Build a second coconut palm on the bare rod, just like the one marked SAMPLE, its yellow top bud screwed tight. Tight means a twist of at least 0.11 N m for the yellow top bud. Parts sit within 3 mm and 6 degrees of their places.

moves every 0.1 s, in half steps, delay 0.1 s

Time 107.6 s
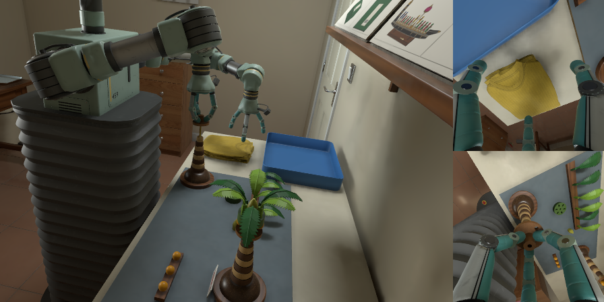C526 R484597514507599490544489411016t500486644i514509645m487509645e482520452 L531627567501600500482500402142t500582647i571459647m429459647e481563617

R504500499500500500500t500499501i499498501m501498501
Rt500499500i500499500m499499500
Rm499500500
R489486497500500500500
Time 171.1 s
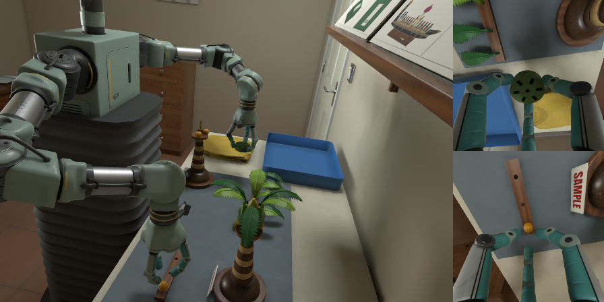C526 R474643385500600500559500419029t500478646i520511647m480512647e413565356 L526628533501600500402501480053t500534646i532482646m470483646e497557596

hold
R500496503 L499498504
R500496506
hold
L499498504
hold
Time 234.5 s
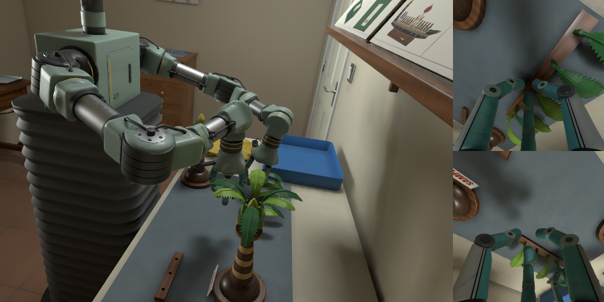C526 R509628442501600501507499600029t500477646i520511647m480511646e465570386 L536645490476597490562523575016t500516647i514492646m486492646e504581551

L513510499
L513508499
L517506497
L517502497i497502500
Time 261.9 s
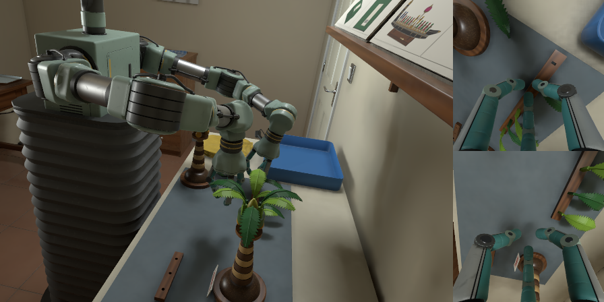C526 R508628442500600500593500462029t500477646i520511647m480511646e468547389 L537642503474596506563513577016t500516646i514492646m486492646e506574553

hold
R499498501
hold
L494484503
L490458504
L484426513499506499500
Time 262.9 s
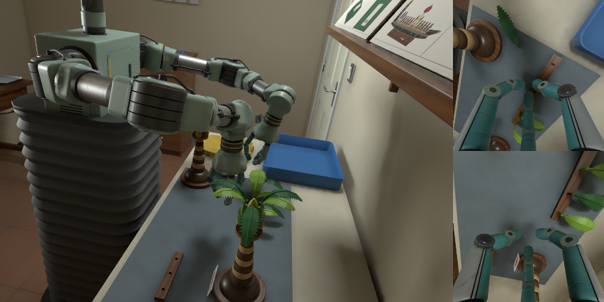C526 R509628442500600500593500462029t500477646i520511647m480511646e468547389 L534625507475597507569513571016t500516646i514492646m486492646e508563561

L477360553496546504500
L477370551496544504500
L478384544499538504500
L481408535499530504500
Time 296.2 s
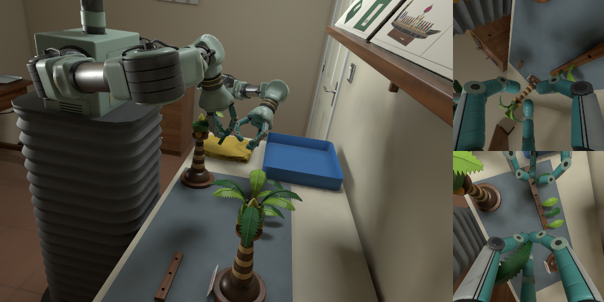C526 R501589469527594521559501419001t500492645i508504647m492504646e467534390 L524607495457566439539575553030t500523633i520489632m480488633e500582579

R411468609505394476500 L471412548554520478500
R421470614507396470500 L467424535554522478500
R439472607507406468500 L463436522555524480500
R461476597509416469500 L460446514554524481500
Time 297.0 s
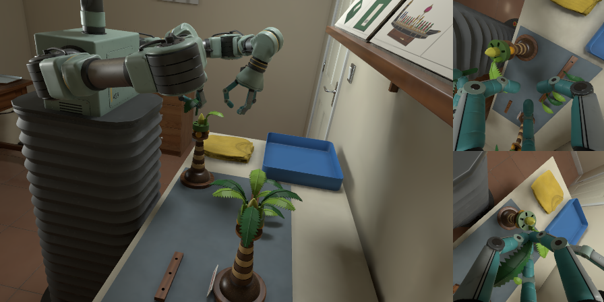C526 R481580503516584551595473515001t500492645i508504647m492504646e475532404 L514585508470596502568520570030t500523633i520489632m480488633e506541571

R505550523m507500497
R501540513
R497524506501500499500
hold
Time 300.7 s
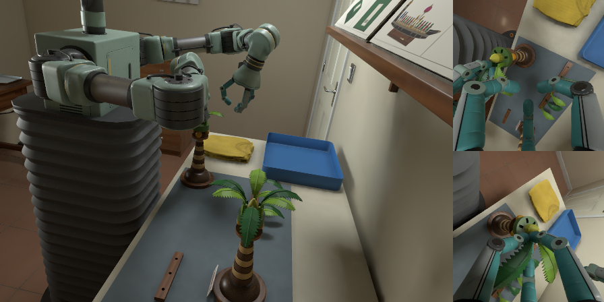C526 R483594507514578562593469519001t500492646i509504647m493504646e477549401 L512583508473596511571512569030t500523633i520489632m480488633e506537568

hold
R497502500501500499500i495499498m504499498
Rt500501499i498499499m501500499
Rt500499500i501500500m499500500
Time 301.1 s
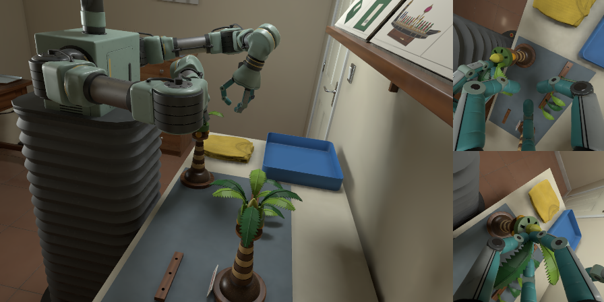C526 R483595507514577562593468518001t500492646i509504647m493504646e477550401 L512583508473596511571512569030t500523633i520489632m480488633e506537568

Rt500498500i502501500m498501500
hold
hold
hold
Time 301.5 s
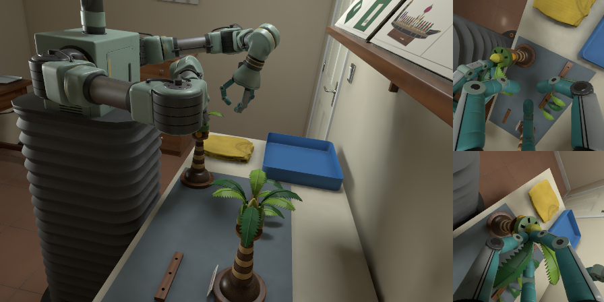C526 R483595507514577563593468518005t500491646i511505647m491505646e476551400 L512583508473596511571512569030t500523633i520489632m480488633e506537568

Rt500499500
Rt500499501m499500501
Rt500498501
Rt500498501i500501500m498501501
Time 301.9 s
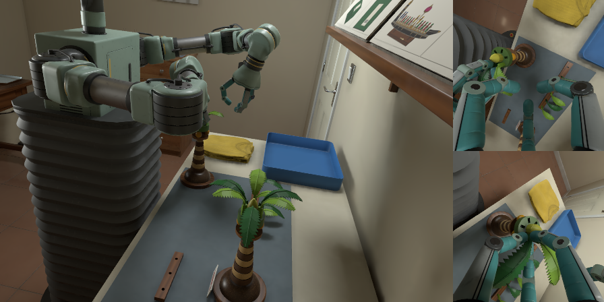C526 R483595507514577563593468518006t500490646i511505647m491505646e476551400 L512583508473596511571512569030t500523633i520489632m480488633e506537568

Rt500494500i504503500m495503500
R499500499500498500500t500497500i502502500m498502500
R497500497t500494500i505503500m495503500
R499500496500496500500t500498500i501501500m499501500
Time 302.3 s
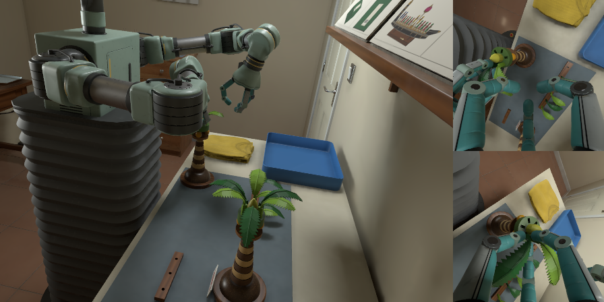C526 R483595507514577563593468518014t500485646i513507647m487507647e476551400 L512583508473596511571512569030t500523633i520489632m480488633e506537568

R499500493499494499500t500492500i508504500m492504500
R499498490499494499500t500495500i505503500m495503500
R499496487499494499500t500492500i507504500m492504500
R496492487500496500500t500490500i509506500m490506500
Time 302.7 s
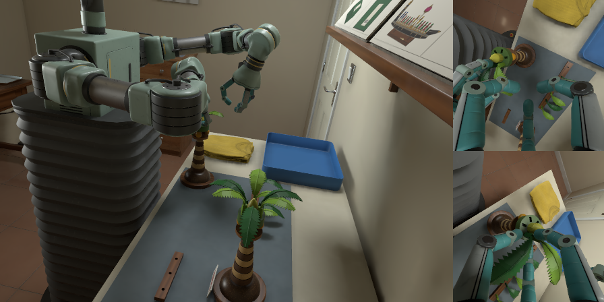C526 R483595506512577563592468521026t500478647i518510647m482510647e476551399 L512583508473596511571512569030t500523633i520489632m480488633e506537568

R496490490t500491500i508505500
hold
hold
hold
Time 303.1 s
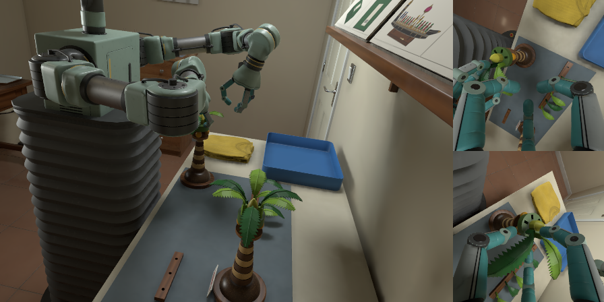C526 R483594504511577563592468523046t500469647i527515647m473516647e474550397 L512583508473596511571512569030t500523633i520489632m480488633e506537568

hold
R496484493t500495500i505502500m496502500 L504494524497504494500
R495468486t500496500i504502500 L514490548493508487500
R495446483t500490500i509505500m491505500 L526482584488514476500
R493430487 L533478605483516471500
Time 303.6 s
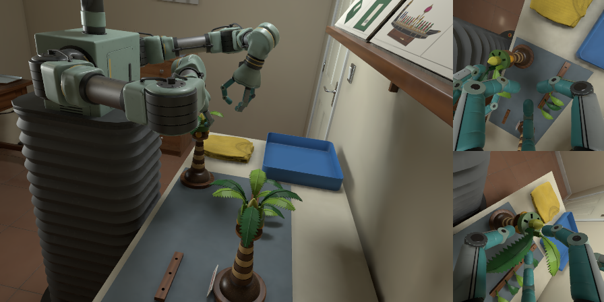C526 R483592502511577563592468523054t500465647i530517647m470517647e474549396 L513583512476596511573511568030t500523633i520489632m480488633e505536572

R494416494 L533476608483516469500
R497414497t500506500i495497500m505497500 L527480597486514474500
R501432496500508508500t500512500i489494500m510494500 L520486570492510480500
R507458487500520520500t500512500m510494500 L515490544495508486500
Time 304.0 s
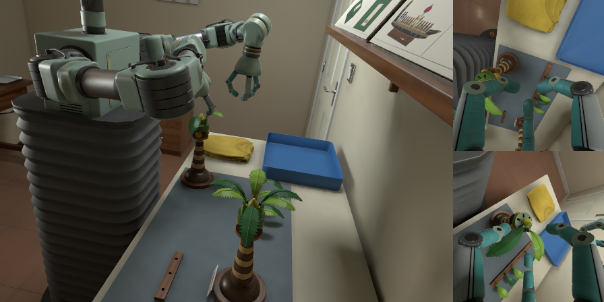C526 R482579501511577563592468523066t500459647i536520647m464521647e471540394 L520580529494600502580504560030t500523633i520489632m480488633e497535592

R516490476500542537500t500512500i489494500m511494500 L507494518
R523516466498560552500t500512500i489494500m511494500
R529534458495578566500t500512500i489494500m511494500
R532540455493588573500t500502499i497498499m503498499
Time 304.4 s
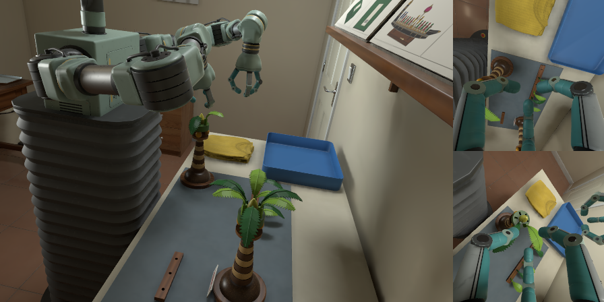C526 R485575498510579560599486502035t500475647i522513647m477513647e470537393 L522579535500600500582500557030t500523633i520489632m480488633e494535598

R532540455491596573500t500505498i493496497m507496497
R532542455489598572500t500501500i499499500m501499500
R532542455489600569500t500505499i495497498m505497498
R533542457486602566500i496498499m504498499 L497498500
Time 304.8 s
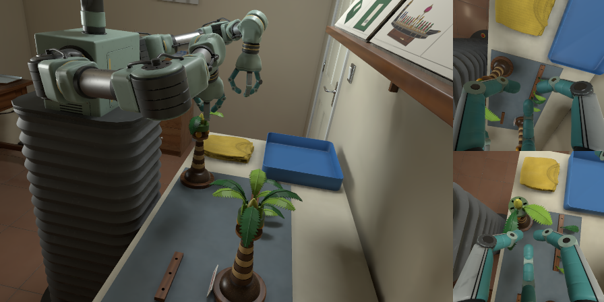C526 R491583490504585552581528449019t500482646i515509645m485509645e470541392 L522579535500600500582500557030t500523633i520489632m480488633e494535598

R533542457485602565500t500501501i499500501m501499501
R532544458482604562500t500500501i500500501m500500501
R530544459482606559500t500502499i497498499m502499499
R529544461479606556500t500501500i499499500m501500500
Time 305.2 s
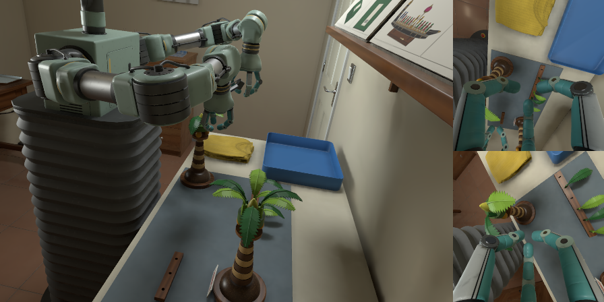C526 R497591482498590544520543412016t500484646i513508646m486508646e470544392 L522579535500600500582500557030t500523633i520489632m480488633e494535598

R529542461477606553500t500500501i501501501m499500501
R529542461475608552500
R529544464474610548500i502501501
R529546464473610546500
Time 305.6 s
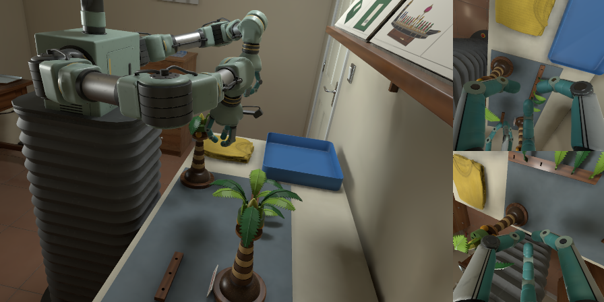C526 R503600474491594534449525418015t500484647i513508646m486508646e472546394 L522579535500600500582500557030t500523633i520489632m480488633e494535598

R529546464470610543500
R530546462468612542500
R533546462466612536500
R534550461466612533500
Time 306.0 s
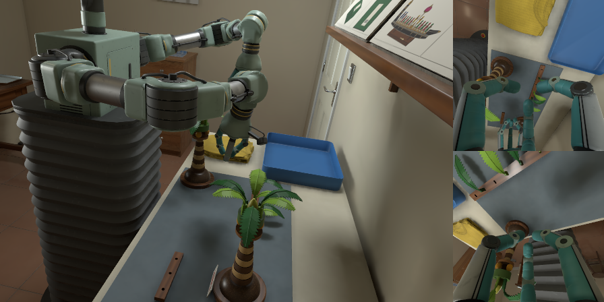C526 R509608468485596525405493469016t500484647i514508647m486508646e474548397 L522579535500600500582500557030t500523633i520489632m480488633e494535598

R536552459463612531500
R539556457461612529500
R543556455460612525500
R544560457460608522500
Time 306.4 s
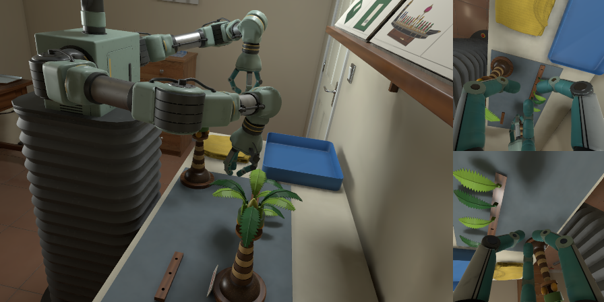C526 R515618460479597516412474539016t500484647i514508647m486508646e477552402 L522579535500600500582500557030t500523633i520489632m480488633e494535598

R542558460463596519500
R536556465469580514500
R529564475477554508500
R520572486486532503500
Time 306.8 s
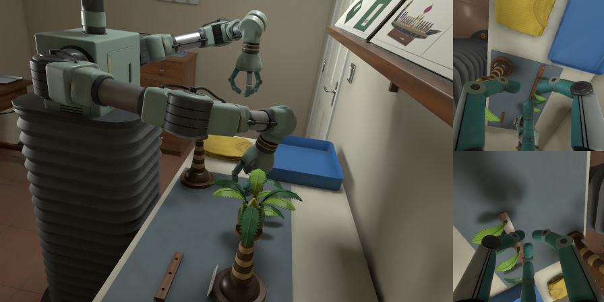C526 R523629453474596508455480587016t500484647i514508647m486508646e481557410 L522579535500600500582500557030t500523633i520489632m480488633e494535598

R511566492493514501500
R506548494
hold
R499508499
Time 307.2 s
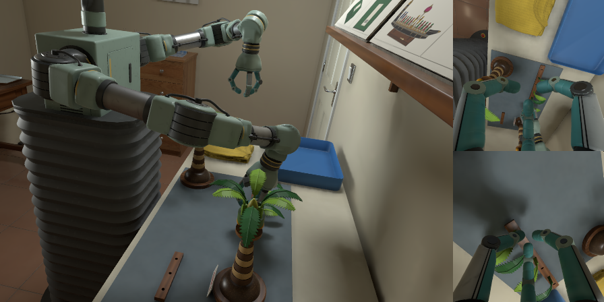C526 R527640451472596506468485594016t500484647i514508647m486508646e483564415 L522579535500600500582500557030t500523633i520489632m480488633e494535598

hold
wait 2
Lt500503502i502499502m498499502
Lt500515510i513492510m487493510
Lt500533516i531482517m469482516
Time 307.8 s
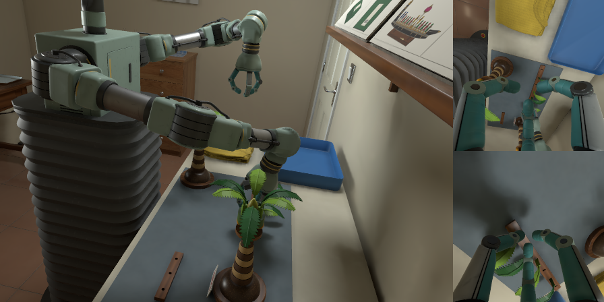C526 R527642451473596506468486594016t500484647i514508647m486508646e483565416 L522579535500600500582500557031t500523633i520489633m480488633e494535598

Lt500545512i544475512m456475511
Lt500541504i538478503m462478503
Lt500528498
hold
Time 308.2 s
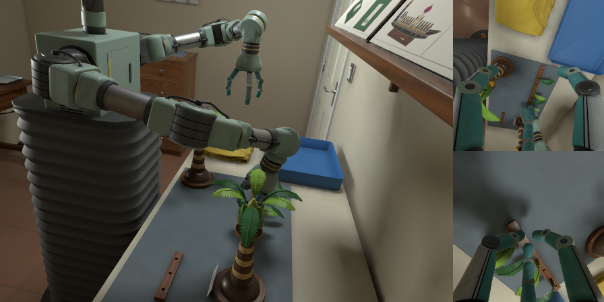C526 R527642451473596506468485594016t500484647i514508647m486508646e483565416 L522579535500600500582500557124t500568649i562465649m438465649e494535598

Li503498499m497498499
hold
R497502497500502500500 Lt500488500i492504500m507504500
R500508494500504500500 Lt500486500i489506500m510506500
R502514493 Lt500488500i490506500m510506500
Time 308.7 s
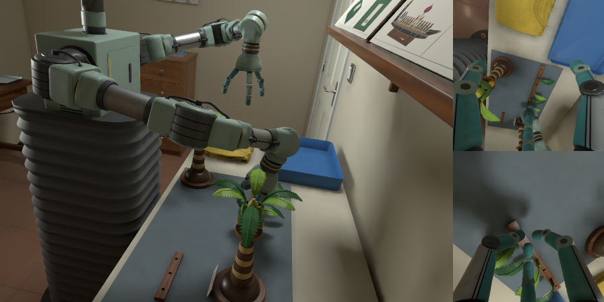C526 R527642451473596506468486594016t500484647i514508647m486508646e483565416 L522579535500600500582500557142t500579647i569460647m431460647e494535598

R504518493 Lt500493500i490506500m509505500
R507520496 Lt500495500i490506500m510506500
R509518497 Lt500495500i490506500m510506500
R511512497 Lt500495500i490506500m509506500
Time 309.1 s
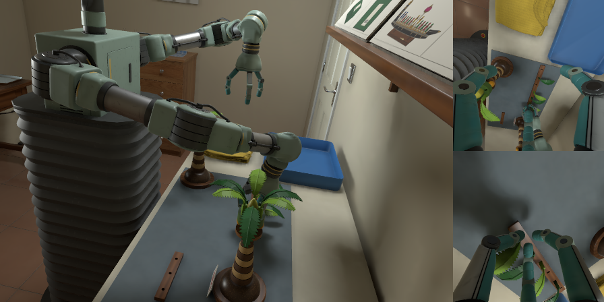C526 R528645450473596506470485594016t500484647i514508647m486508646e483568417 L522579535500600500582500557112t500565647i555468647m444468647e494535598

R511508494 Lt500494500i490506500m510506500
R513506496 Lt500493500i490506500m510506500
R516506493 Lt500492500i490506500m510505500
R513502496t500501500i495497500m505498500 Lt500491500i490506500m510506500
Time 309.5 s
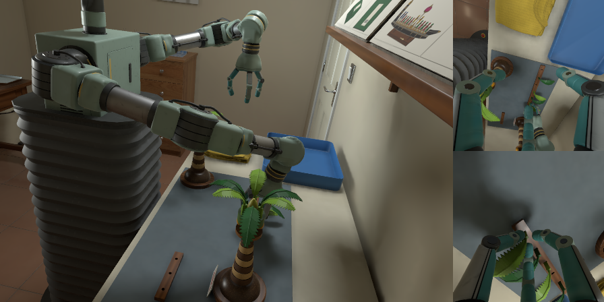C526 R531648449473596506470485594016t500484647i514508647m486508647e484569422 L522579535500600500582500557089t500558647i543475647m456475647e494535598

R503500497 Lt500491500i490506500m511506500
R494496500m505498500 Lt500492500i489506500m511506500
R489496500i495497500m505497500 Lt500489500i489506500m511506500
R489496500i499500500m505497500 Lt500488500i489506500m511506500
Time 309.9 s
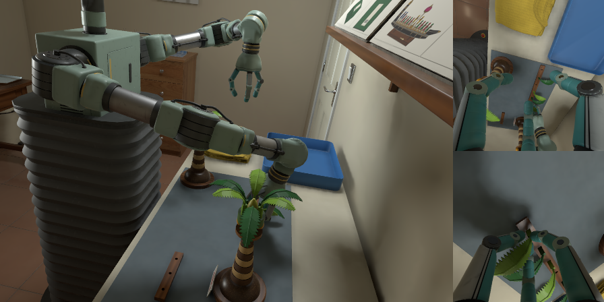C526 R533648449473596506470485594009t500485647i510506647m490506647e484570425 L522579535500600500582500557064t500547647i531482647m468482647e494535598

Rm505497500 Lt500487500i495503500m505503500
Rt500504498i496498497m503498497 Lt500487500i495503500m505503500
R493496498t500505498i494496497m504498497 Lt500487500m503502500
Rm502499497 Lt500497499i494503498m506504498
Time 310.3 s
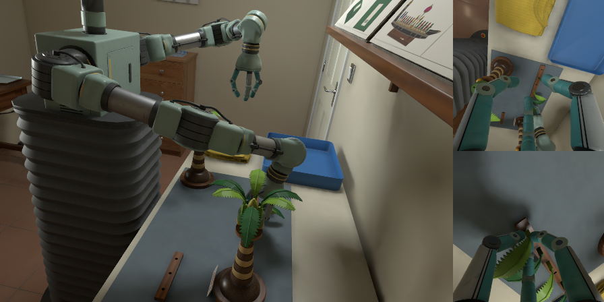C526 R532648449473596506470485594006t500485647i509505647m494504647e484570423 L522579535500600500582500557040t500532647i522487647m477487647e494535598

R493492498t500502500m503499498 Lt500497500i499501500m502501500
R493488498t500501500m504499498 Lt500497500
R494484497 Lt500496500
R496480499
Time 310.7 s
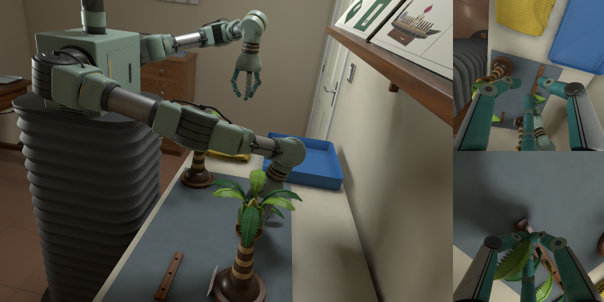C526 R532647449473596506470485594003t500488646i507505647m493503646e484569422 L522579535500600500582500557030t500525647i519489647m481489647e494535598

R496478499i496497497
R496474499t500501499
R496472499m504500498
R496476499i495499498
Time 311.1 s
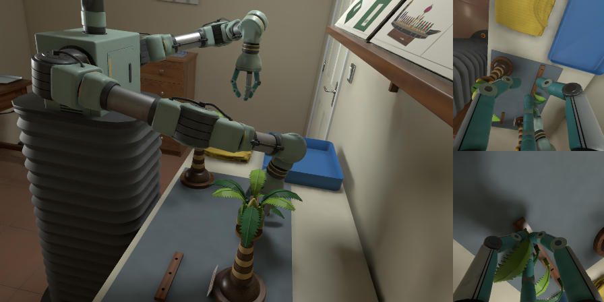C526 R532644449473596506470486594002t500488646i507504646m493503646e484567421 L522579535500600500582500557029t500523647i520489647m480489647e494535598

Rm504500498
R496492499
Rm505500498
hold
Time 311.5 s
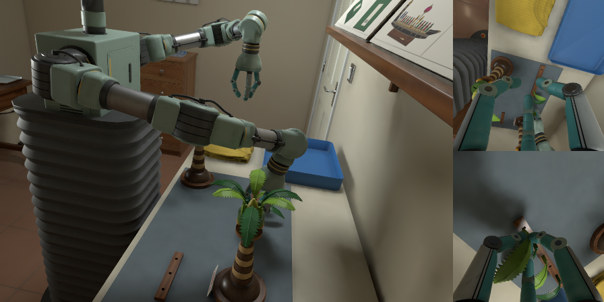C526 R532642449473596506470486594002t500488646i507504646m493503646e484565420 L522579535500600500582500557029t500523647i520489647m480489647e494535598

Ri494498497m505501498
hold
hold
hold
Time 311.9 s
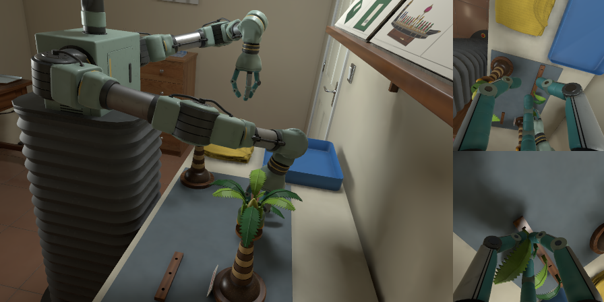C526 R532641449473596506470486594002t500488646i507504646m493503646e484565420 L522579535500600500582500557029t500523647i520489647m480489647e494535598

hold
R493498498
Ri493498497
Rm505500498
hold
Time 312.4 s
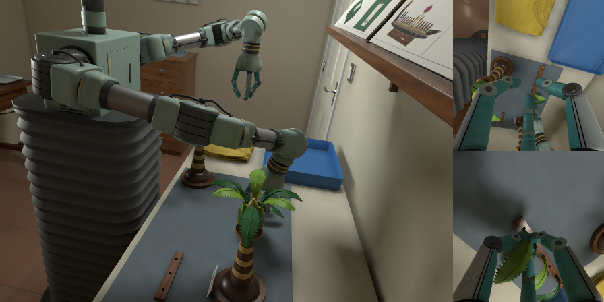C526 R532642449473596506470486594002t500488646i507504646m493503646e484565420 L522579535500600500582500557029t500523647i520489647m480489647e494535598

hold
R496468499 L485488473500512500500
R496440499501498499500 L470480446500528497500
R492422494503486494500 L450468406501546496500
R483426491509468492500 L436462383503558494500
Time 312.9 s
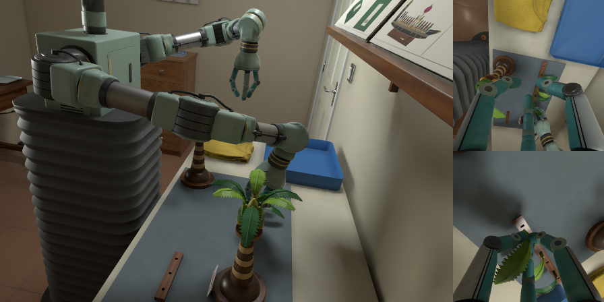C526 R532636449473596506469485594002t500488646i507504646m493503646e484563419 L519577530501600500588500548029t500523647i520489647m480489647e495534595

R472430485516438485500 L430458368503566494500e537468386
R462432484521414479500 L428458366503568494500
R449430488523394472500 L435460379504562496500
R435426496522386471500 L443464396503552497500
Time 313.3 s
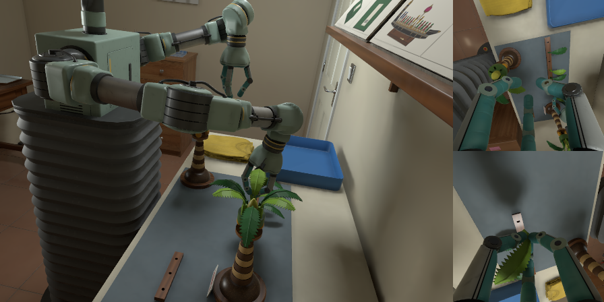C526 R527624447481598506434483573002t500488646i507504646m493503646e480553408 L508570507504600501599495510029t500523647i520489647m480488647e501527577

R414418512517384469500 L457474424501538499500
R395414527512388472500 L470482452500526497500
R382414545507402476500 L485490479
R376420559503420480500 L493494493500506500500
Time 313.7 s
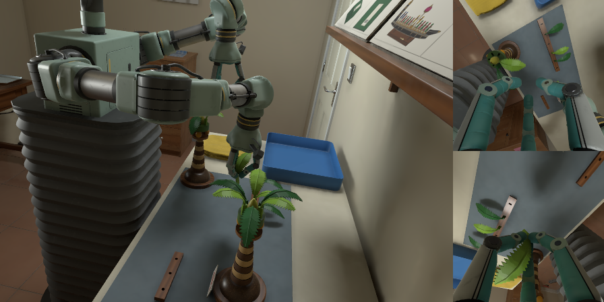C526 R513609449495600508401495510002t500488646i507504646m493503646e471543393 L501566494506600502599494487029t500523647i520489647m480488647e502521562

R375426569503440486500 L499498501
R373432576502456490500
R373438579502468493500
R372440580500474494500
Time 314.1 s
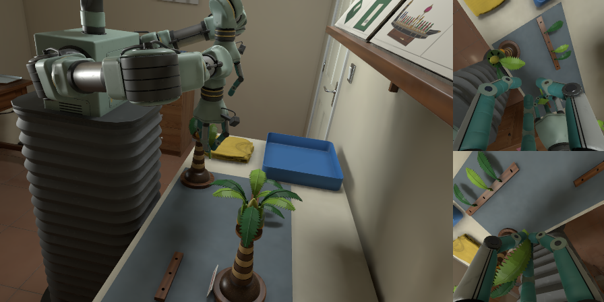C526 R491597461502600509404505474002t500488646i507504646m493503646e466534389 L501566493506600502599494486029t500523647i520489647m480488647e502521561

R373442582500476494500
R373442585499474496500
R379442590499464493500
R388442595497450489500
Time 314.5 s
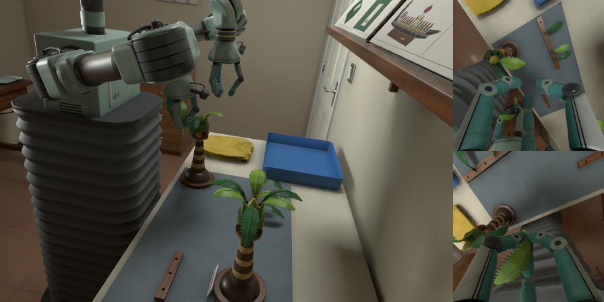C526 R469587474506599509410509458002t500488646i507504646m493503646e470526398 L501566493506600502599494486029t500523647i520489647m480488647e502521561

R412448596495432483500e524426625
R439456595492416477500
R476468587488400473500
R507480576483390471500t499502499m505499498
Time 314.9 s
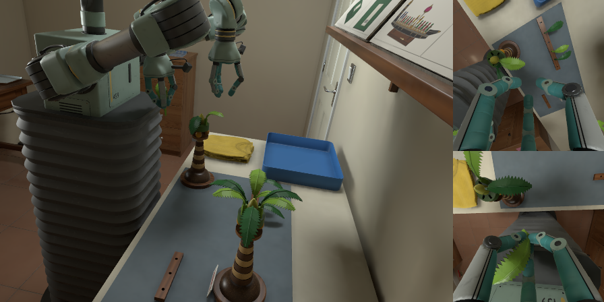C526 R455578491514599509438516423002t500488646i506505646m494504646e474512420 L501566494506600502599494486029t500523647i520489647m480488647e502521561

R540492564478384469500
R560500553475382466500
R570504546471384464500
R572504542468390464500
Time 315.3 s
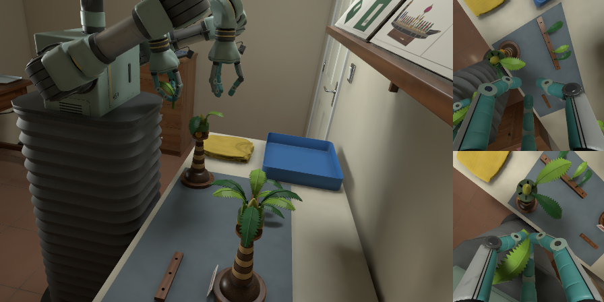C526 R463577502527596510506509401002t500488646i506505646m494504646e473504433 L501566494506600502599494486029t500523647i520489647m480488647e502521561

R565508538469404468500
R553514532472420474500
R539534523480446483500
R528552515487466487500
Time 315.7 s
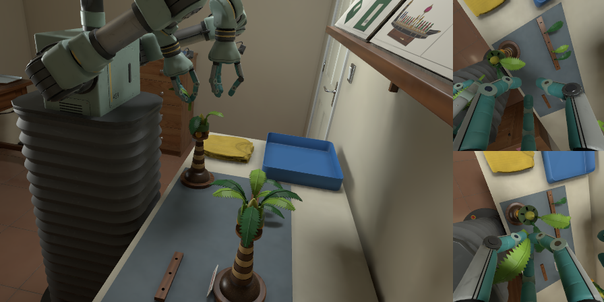C526 R475579509538592511558486420002t500488646i506505646m494504646e471501439 L501566494506600502599494486029t500523647i520489647m480488647e502521561

R517556509494484494500
R508546503
R501526501
hold
